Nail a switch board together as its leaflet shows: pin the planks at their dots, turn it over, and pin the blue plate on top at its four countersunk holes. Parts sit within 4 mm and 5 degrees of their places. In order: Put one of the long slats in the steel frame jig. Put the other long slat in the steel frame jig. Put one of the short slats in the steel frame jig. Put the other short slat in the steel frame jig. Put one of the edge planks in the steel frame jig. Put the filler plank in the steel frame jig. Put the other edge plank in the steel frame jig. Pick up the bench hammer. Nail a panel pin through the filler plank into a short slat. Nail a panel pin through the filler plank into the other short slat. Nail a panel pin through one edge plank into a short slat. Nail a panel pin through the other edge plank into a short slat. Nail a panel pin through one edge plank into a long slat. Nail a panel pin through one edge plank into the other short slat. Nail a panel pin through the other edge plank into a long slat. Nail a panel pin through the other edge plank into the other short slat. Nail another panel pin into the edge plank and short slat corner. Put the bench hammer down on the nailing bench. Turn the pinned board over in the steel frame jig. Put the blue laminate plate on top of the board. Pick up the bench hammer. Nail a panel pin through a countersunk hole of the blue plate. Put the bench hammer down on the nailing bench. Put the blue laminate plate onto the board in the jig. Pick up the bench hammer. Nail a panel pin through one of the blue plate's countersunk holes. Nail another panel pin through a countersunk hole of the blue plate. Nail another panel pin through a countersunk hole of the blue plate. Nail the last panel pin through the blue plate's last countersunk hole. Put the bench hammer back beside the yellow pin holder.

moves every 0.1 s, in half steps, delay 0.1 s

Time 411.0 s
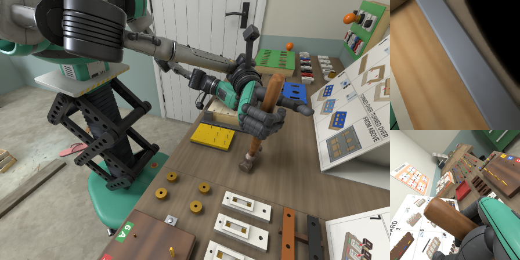C539 R537551314562511423422514439007t526509623i519531588m506533587r491531583l481532579e454519343 L547585391598518508492496600000t518461606i519449608m507457569r490459562l479461556e462577486

R484490491503528499500t496502500
R485490494503524499500t496502500
R489492495503520499500
R493496497502512501500t500501500
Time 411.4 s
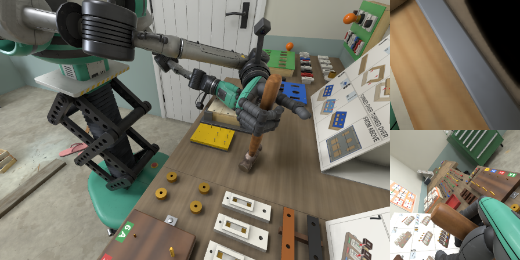C539 R534549312546512412412516456005t522512623i519531588m506533587r491531583l481532579e457521351 L547585391598518509492496600000t518461606i519449608m507457569r490459562l479461556e462577486

Rt503500500
Rt504500500
Rt504500500
Rt504500499
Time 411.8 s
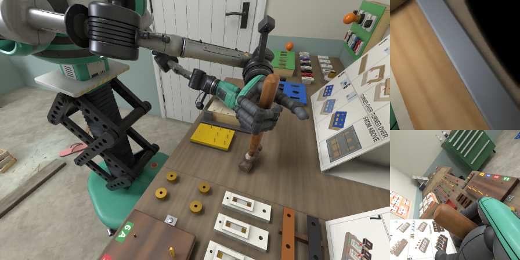C539 R532549311541513410409516461004t524512623i519531588m506533587r491531583l481532579e457522355 L547585391598518508492496600000t518461606i519449608m507457569r490459562l479461556e462577486

Ri500500494m500497490r500496489l502496491
hold
Rt499500500i500500495m500498491r500497490l502497491
Rt497500500i500501495m500501494r499500494l502500494
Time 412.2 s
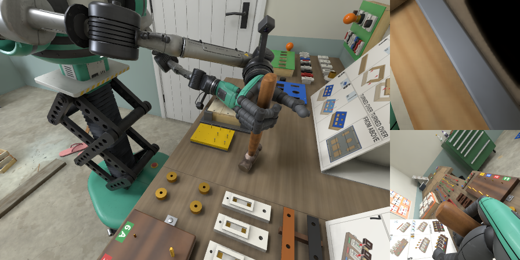C539 R532548311542513410409516460003t528512622i519531583m506531579r492528575l481529572e457522354 L547585391598518508492496600000t518461606i519449608m507457569r490459562l479461556e462577486

Rt495500500m500502495r499502495l502501495
Rt494499501i500501496m500502496r499502496l501502496
Ri500501496m500502496r499502497l501502496
Rt497499500i500502496m500503496r499503497l501502496
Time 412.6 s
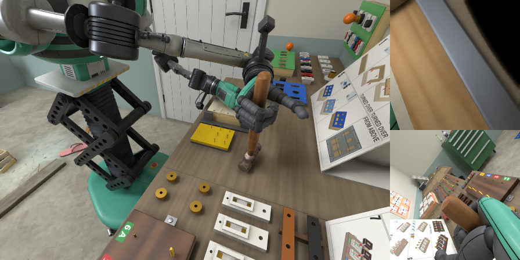C539 R532548311542513410409516460005t523512623i519532578m506532573r492528568l481530565e457522354 L547585391598518508492496600000t518461606i519449608m507457569r490459562l479461556e462577486

Rt500499500i500502496r499503497l501502496
Rt504500500i500502496m500503497r499503497l501502496
Rt504501500i500502496m500503497r499503497
Rt495495501i500502497m500503497r499503497l500502496
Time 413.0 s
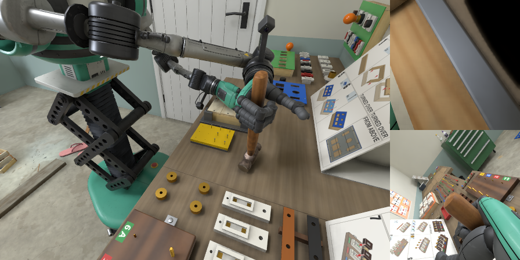C539 R532548311542513410409516461009t523511623i519535572m506536567r491532564l481532561e457522354 L547585391598518508492496600000t518461606i519449608m507457569r490459562l479461556e462577486

Rt492493501i501502497m500503497r499503497
Rt492501501i501503497r500503497
Rt497521500i501503497m500502498r500503497l501502496
Rt498529499i500503497m499503498r500503496l501502495
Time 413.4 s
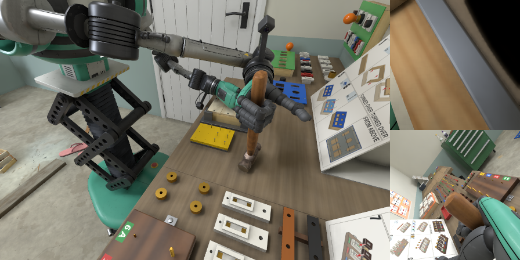C539 R532548311542513410409516461015t515509624i520538567m506539564r491535562l480533560e457522355 L547585391598518508492496600000t518461606i519449608m507457569r490459562l479461556e462577486

Rt502532496i500503497m499504498
Rt508533489r499502496l501502495
Rt508533483r498502495l501502494
Rt506531479i500501499m501500498l501501494
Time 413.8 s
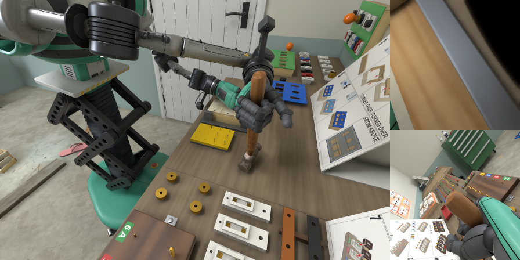C539 R532548311542513410409516460000t519546619i520541564m505542564r491536561l481534560e457522354 L547585391598518508492496600000t518461606i519449608m507457569r490459562l479461556e462577486

Rt504526475i500501498m501499498r498502495l500501494
Rt502523476i501502498m501497498r498502494l498500494
Rt501520479i501501498m501496498
Rt499518483i501499499l498500495
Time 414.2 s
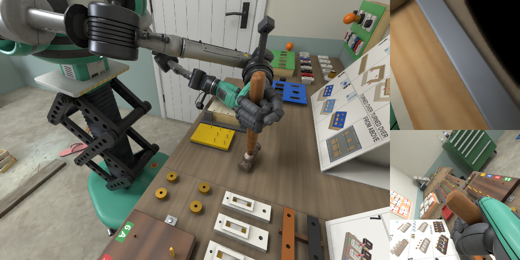C539 R532548311542513410409515460000t521565602i521543563m506540563r490536560l480533559e457522354 L547585391598518508492496600000t518461606i519449608m507457569r490459562l479461556e462577486

hold
Rt499518484i499498501m499503502r501503498l500503498
Rt498518483i498497500m498505502
R497492503i498496500m498506502r502504498l501504498
R488476508i498495499m499505502r501503496l501503497e492466468
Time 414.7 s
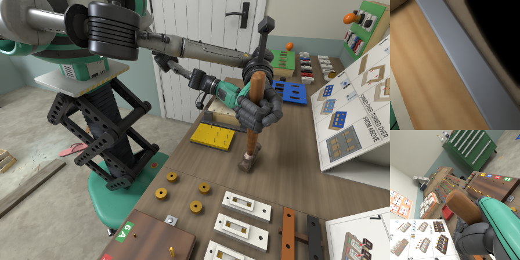C539 R532548311542513410410515460000t517565601i521543563m505540564r490536561l480534560e457522354 L547585391598518508492496600000t518461606i519449608m507457569r490459562l479461556e462577486

R480456515506500496500r500502495l501502495e493432462
R476442525514500493500i500495498m501500500r499501493l500501493e490406467
R490450533522498490500e493420486
R513478534531498485500e499458506
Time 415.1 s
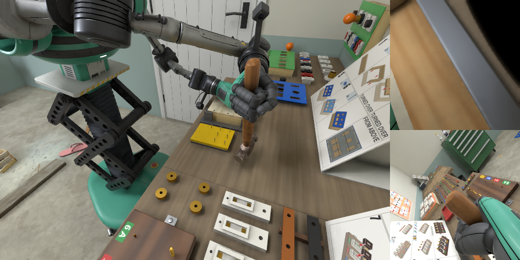C539 R529542315543514411410519460000t515565601i520542563m504544566r491537561l480534560e456511348 L548585391598518508492496600000t518461606i519449608m507457569r490459562l479461556e462577486

R536504533536498483500t500519482i501500501m501496498r499502498l499502497
R545514533537496481500t499520481m501494497r498503497l498501496
R544516534535494480500i502500500m501494497
R540516533536494478500i502498500m501494497r499502495l498500494
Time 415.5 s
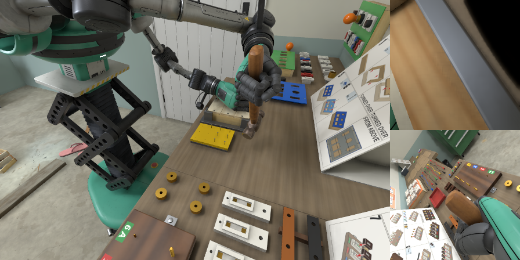C539 R535541322547527416414536463000t514565601i520543563m505541565r490537561l479534560e457507352 L548585391598518508492496600000t518461606i519449608m507457569r490459562l479461556e461577486

R541516531537494479500t499520481i501497499r499501493l499500493
R543516532537494479500i500496499m501498498r500501492l501501493
R543518532537494481500
R542518534537494481500
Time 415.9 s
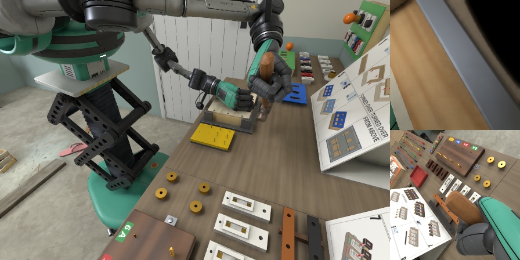C539 R543546328555537425422555471000t514565601i522542564m505539565r490537560l478533559e458509357 L547585391598518508492496600000t518461606i519449608m507457569r490459562l479461556e462577486

R540518533539494480500
R538518534539494480500
R536518533537494479500
R535518535537494479500
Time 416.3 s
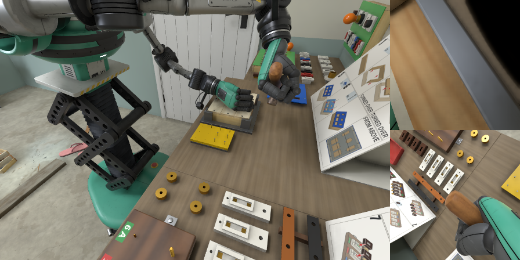C539 R552550335562545436431571483000t514565601i522542563m505540565r490536560l479533559e459510362 L547585391598518508492496600000t518461606i519449608m507457569r490459562l479461556e462577486

R532518536537494479500
R530520535540494478500
R530520535540494478500
R530520535539492480500
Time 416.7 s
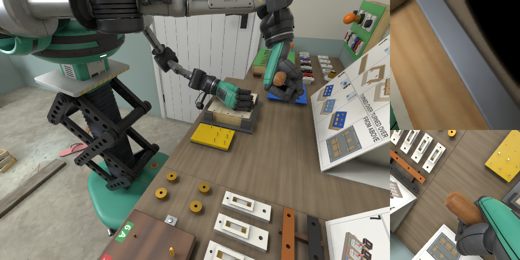C539 R559555343571548448443582497000t514565601i522542563m505540565r490536560l479533559e459511361 L547585391598518508492496600000t518461606i519449608m507457569r490459562l479461556e461577486

R532520538539492480500
R532520538539494480500
R530518535537494479500
R528516532535494480500
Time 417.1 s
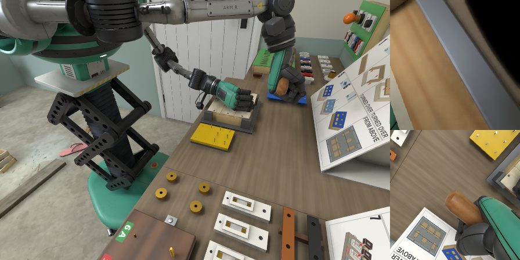C539 R565559351579548462454588515000t514565601i522542563m505540565r490536560l479533559e459514358 L547585391598518508492496600000t518461606i519449608m507457569r490459562l479461556e461577486

R521514527531496483500
R515510520525496487500
R510504513518496493500
R504502506
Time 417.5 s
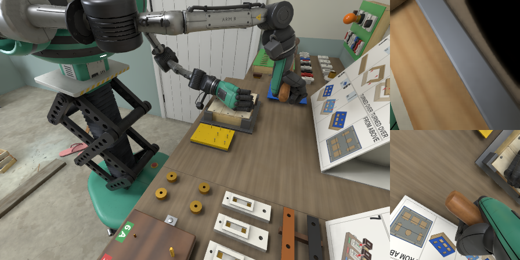C539 R570562356585544472464589529000t514565601i522542563m505540565r490536560l479533559e458517356 L548585391598518508492496600000t518461606i519449608m507457569r490459562l479461556e462577486

hold
R499498502507500499500
R500496500509500500500
R500498500509500500500
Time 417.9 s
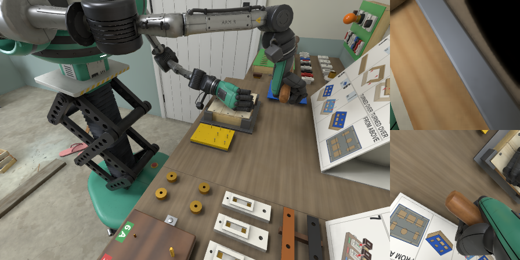C539 R571563357586544474465588531000t514565601i522542563m505540565r490536560l479533559e458517355 L548585391598518508492496600000t518461606i519449608m507457569r490459562l479461556e462577486

R500498500509500500500
hold
R495496498
R472490484499496502500
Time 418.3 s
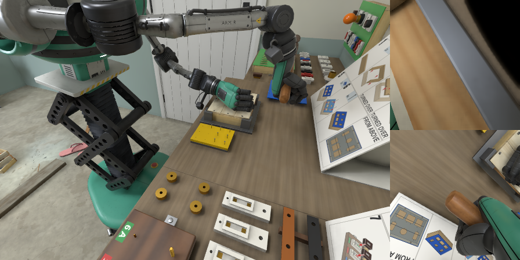C539 R571563357586544475465588532000t514565601i522542563m505540565r490536560l479533559e458517355 L547585391598518508492496600000t518461606i519449608m507457569r490459562l479461556e461577486

R445484465491492505500e468494399
R422480449486488507500t502519482i499500500m500500499r500502498l500503497e454486381
R413478444483488508500t501520481i498501499r500503497
R419480450484490506500t500520481i497500499
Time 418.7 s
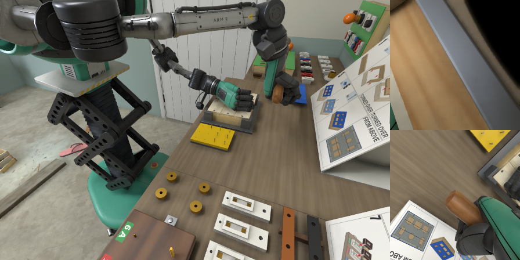C539 R562560352586544475461589523000t514565601i521542563m505540565r490537561l479534559e452516339 L548585391598518508492496600000t518461606i519449608m507457569r490459562l479461556e462577486

R436482461489492506500t499520481i497499499m501498498r500502495l501502495
R464488478i498498499m502497497r500502494l501501493
R487512490503498503500i500496498m502496496r500501493
R495604491
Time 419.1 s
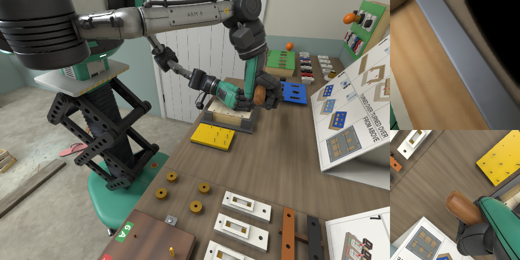C539 R549557344586544475457590510000t513565601i519543563m505541564r490537561l479535560e443514325 L547585391598518508492496600000t518461606i519449608m507457569r490459562l479461556e461577486

R490670487t503519482i502500500m500499500r500501497l499502496
R493554495t503519479i503500499m501499498r499503497l499501496e497520497
R507376510t503520478m501498498l499501495e506442496
R508354512t503519477i502499498m502497496l499500493
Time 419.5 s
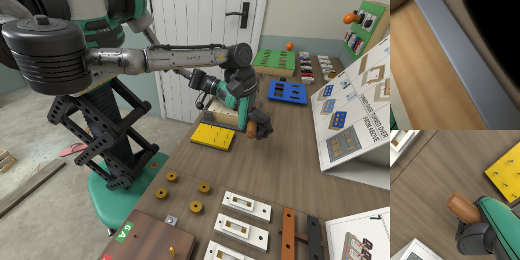C539 R548577342586545475456589510000t514566601i521542564m505541565r490536561l479535560e442523325 L548586391598518508492496600000t518461606i519450608m507457569r490459562l479461556e461577486

R507446514509500500500t502519477i501498497m502496496r499502495l500500493
R543510527516498498500t503519476i499498496m502496496r499502494l501501493
R584510552525496493500
R601504568530494491500
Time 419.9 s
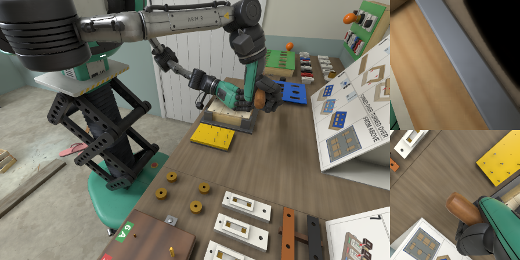C539 R552560345587544477458590512000t515566599i522542563m506541564r490536561l479534559e445516328 L547585391598518509492496600000t518461606i519449608m507457569r490459562l479461556e461577486

R596502566530496491500
R573502552525496493500
R552500536519496495500
R535498524515496496500
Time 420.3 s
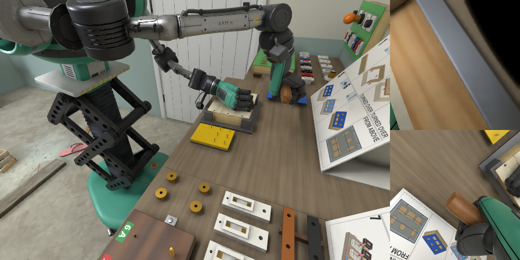C539 R571562358589543486461589524000t515566599i521542563m506540564r490536560l479534558e456518350 L547585391598518508492496600000t518461606i519449608m507457569r490459562l479461556e462577486

R520498515512498497500
R505498509
hold
hold
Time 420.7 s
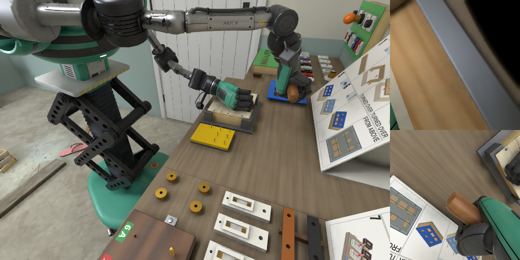C539 R575562361590541489463589528000t515566599i521542563m506540564r490536560l479534558e460516365 L547585391598518508492496600000t518461606i519449608m507457569r490459562l479461556e462577486

hold
Lt500499499i500501499
Lt500499500i500501500
Lt500501500i500499500
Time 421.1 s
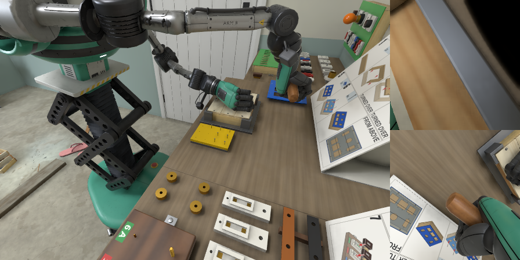C539 R575562361591541489463589528000t515566599i521542563m506540564r490536560l479534558e459516364 L547586391598518508492496600000t518461606i519449608m507457569r490459562l479461556e462577486

Lt500502500i500498500
Lt500503500i500497500
Lt500504500i499496500
Lt500508501i498488501m500500502r500500501l500500501
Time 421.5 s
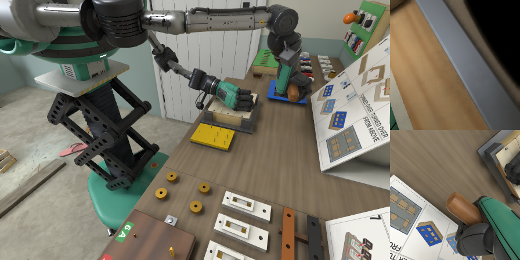C539 R575562361591541489463589528000t515566599i521542563m506540564r490536560l479534558e459516364 L548586391598518508492496600000t517463606i519448607m507457569r490459562l479461556e462577486

Li498487501r500500502l500500502
Lt500506501i498489500m500500502
Lt500503500i499493500m500500502r500500502l500500502
Lt501499500i500498500m500500503r500501503
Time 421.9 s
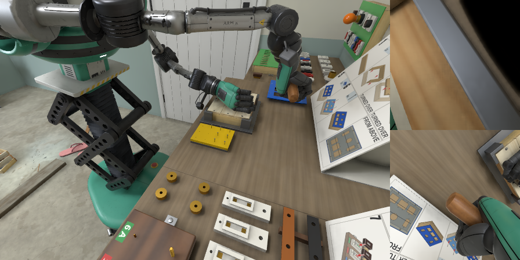C539 R575562361591541489463589528000t515566599i521542563m506540564r490536560l479534558e459516364 L548586391598518508492496600009t517470607i518435608m507457571r490459564l478461558e462577486

Lt501497499i501502500m500500502r500501501
L498500499i501504500m500500499r500500499l501500499
L498496499i500503499m500500497r500500497l501500498
L489492500
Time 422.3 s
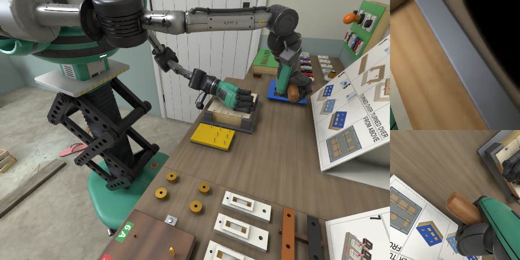C539 R575562361591541489463589528000t515566599i521542563m506540564r490536560l479534558e459516364 L548586391598518508492496600007t518468606i518436608m507457573r490460565l479461558e462577486

L471484501m500500498r500499498l500500498
L456472511499504497500i500501500
L454452535498510495500m500499499
L462440553497514492500t500501500i500500501m499500504r500501504l500500503
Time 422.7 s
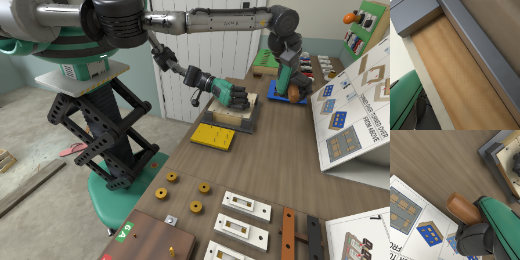C539 R576562361591541489463589528000t515566599i521542563m506540564r490536560l479534558e459516364 L542582392598517507494496600005t518468606i518438607m507457570r490459562l479461556e460577489

L471440557497516492500t500499500i500501500m500500503r500501502l500500502
R497498501507500503500 L478450549496514494500t499500500i500501500m500500504r500501503l500500503
Re503496514 L484460537497510497500i500501500e504468556
Re501496513 L490474522499506497500e501476533
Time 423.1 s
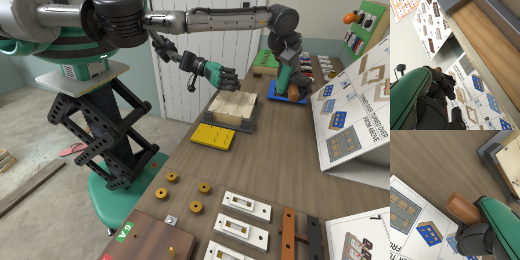C539 R575562361590542490462588528000t515566599i521542563m506540564r490536560l479534558e460516364 L536571403599513496504499600005t518467606i518438607m507457574r490460565l478461559e460571505

Re497490507 Le496482514
Re496494505 L498496504e493490501
Re497494503 Le495494498
Re497494503 Le495494498
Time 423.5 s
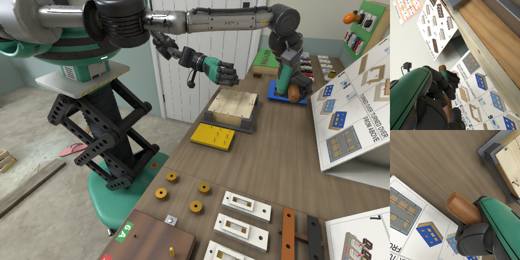C539 R576562361590542490462588528000t515566599i521542563m506540564r490536560l479534558e460516365 L535569404599512494506499600005t517468606i518438608m507457574r490460566l478461560e461569510

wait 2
R481490489504500502500
R462488477
R448488464501500503500e465508369
R435486459500498504500e459498388
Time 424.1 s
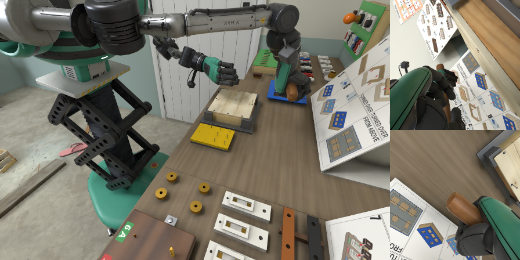C539 R573561359590542489462588527000t515566599i521542563m506540564r490536560l479534558e458518353 L536569405599512494506499600005t517468606i518438608m507457574r490460566l478461560e461569510

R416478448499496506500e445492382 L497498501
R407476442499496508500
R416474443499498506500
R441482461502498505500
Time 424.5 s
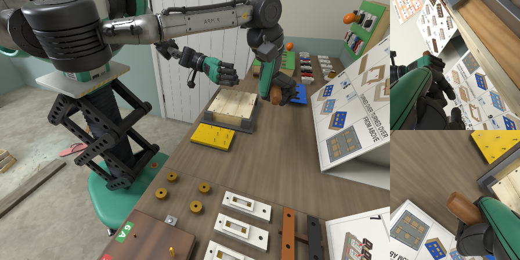C539 R558558349589544488459588522000t515565599i521542563m506540564r490536560l479533558e447517330 L535569405599512494506499600005t517468606i518438608m507457574r490460566l478461560e461569510

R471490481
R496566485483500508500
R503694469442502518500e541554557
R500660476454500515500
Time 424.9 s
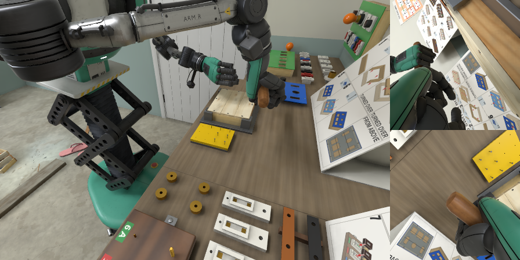C539 R551559344588546486457589517000t515565599i521542563m506540564r490536560l479533558e442517323 L535568404599512494506499600005t517468606i518438608m507457574r490460566l478461560e461569510

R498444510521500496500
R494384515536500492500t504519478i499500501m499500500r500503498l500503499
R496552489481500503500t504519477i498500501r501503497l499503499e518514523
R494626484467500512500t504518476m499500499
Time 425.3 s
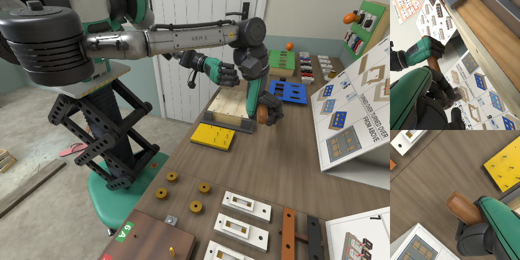C539 R551564342587546483456589512000t515566599i521542563m505540564r490536561l479533559e443519324 L536569404599512494506499600005t517468606i518438608m507457574r490460566l478461560e461569510

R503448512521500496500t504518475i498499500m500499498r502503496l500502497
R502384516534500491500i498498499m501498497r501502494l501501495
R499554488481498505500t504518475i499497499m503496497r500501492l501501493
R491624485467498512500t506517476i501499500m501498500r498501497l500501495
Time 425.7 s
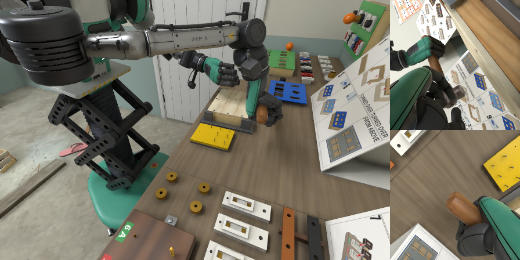C539 R552565342587546483456589512000t515566598i520542563m504541564r492537561l479535560e443518324 L536569404599512494506499600005t517468606i518438608m507457574r490460566l478461560e461569510

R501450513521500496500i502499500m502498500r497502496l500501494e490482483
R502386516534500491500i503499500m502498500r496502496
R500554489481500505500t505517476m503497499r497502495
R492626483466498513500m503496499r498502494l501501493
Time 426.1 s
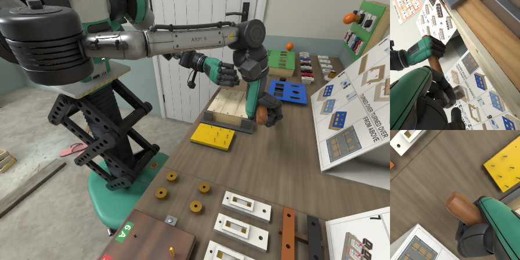C539 R552565342587546483456589513000t516566597i521542563m505541564r489536561l479534559e443518324 L536569404599512494506499600005t517468606i518438608m507457574r490460566l478461560e461569510

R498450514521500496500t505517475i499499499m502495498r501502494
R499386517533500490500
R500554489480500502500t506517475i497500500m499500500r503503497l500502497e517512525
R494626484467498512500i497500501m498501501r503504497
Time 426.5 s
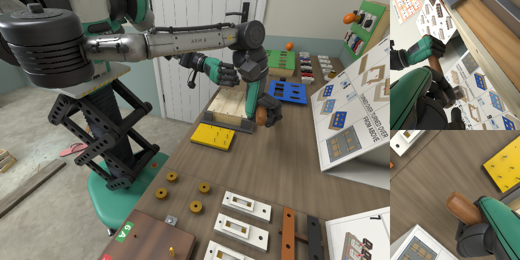C539 R551566342587546483456589512000t516565597i522542563m506539563r489536560l479533558e443519324 L536569404599512494506499600005t517468606i518438608m507457574r490460566l478461560e461569510

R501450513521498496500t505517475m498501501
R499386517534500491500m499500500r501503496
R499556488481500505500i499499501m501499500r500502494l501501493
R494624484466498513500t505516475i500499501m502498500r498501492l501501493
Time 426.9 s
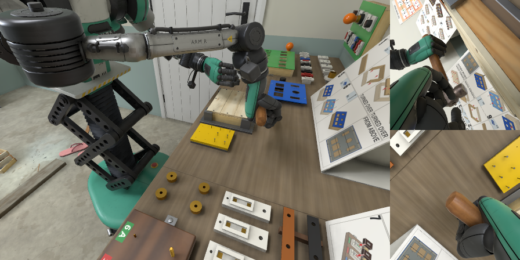C539 R552566342587546483456589512000t516566596i519542563m504541564r492538561l479535560e443519324 L536569404599512494506499600005t517468606i518438608m507457574r490460566l479461560e461569510

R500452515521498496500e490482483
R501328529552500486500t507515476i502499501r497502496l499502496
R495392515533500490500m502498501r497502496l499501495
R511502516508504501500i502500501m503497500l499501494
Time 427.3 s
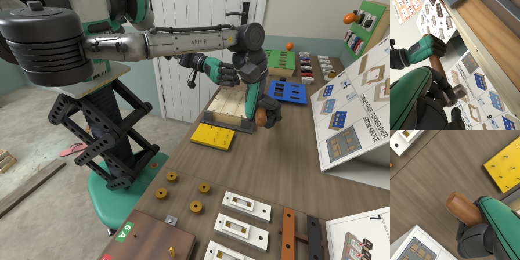C539 R551564343588546484456589515000t516565596i520542563m505541563r490537560l479534559e442518324 L536569404599512494506499600005t517468606i518438608m507457574r490460566l478461560e461569510

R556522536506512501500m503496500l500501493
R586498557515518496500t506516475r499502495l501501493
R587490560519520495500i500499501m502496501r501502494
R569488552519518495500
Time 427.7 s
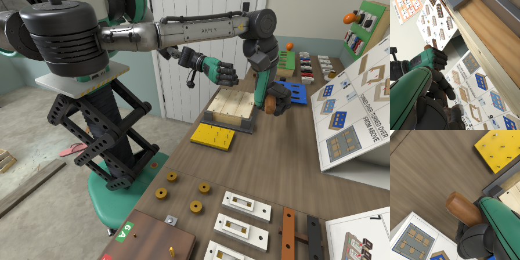C539 R560564349587546481458588522000t516565597i522542563m506540563r489537561l479534559e450519334 L535569404599512495506499600005t517468606i518438608m507457574r490460566l478461560e461569510

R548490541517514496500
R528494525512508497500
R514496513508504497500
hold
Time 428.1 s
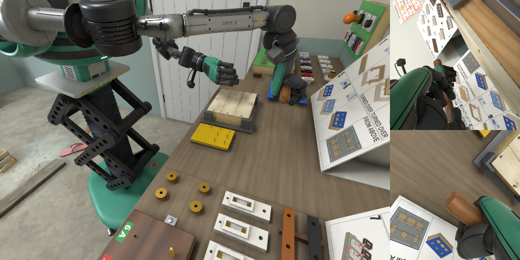C539 R571563357585546476462587533000t516565597i521542563m506540563r490537561l479534559e458518355 L535568405599512495506499600005t517468606i518438608m507457574r490460566l478461560e461569510

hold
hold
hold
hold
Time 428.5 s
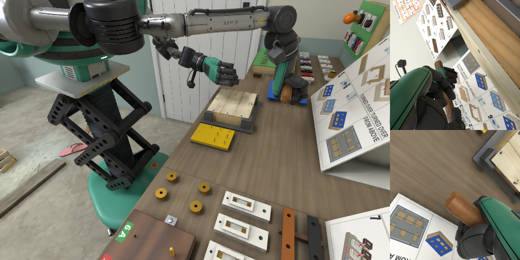C539 R571563357586545476463587533000t516565597i521541563m506540563r490537561l479534559e459517356 L535569404599512494506499600005t517468606i518438608m507457574r490460566l478461560e461569510

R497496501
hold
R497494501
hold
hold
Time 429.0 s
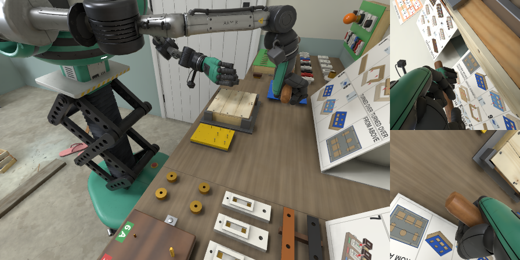C539 R571563357586545476463587533000t517565597i521541563m506540563r490537561l479534559e458517356 L535569404599512494506499600005t517468606i518438608m507457574r490460566l478461560e461569510

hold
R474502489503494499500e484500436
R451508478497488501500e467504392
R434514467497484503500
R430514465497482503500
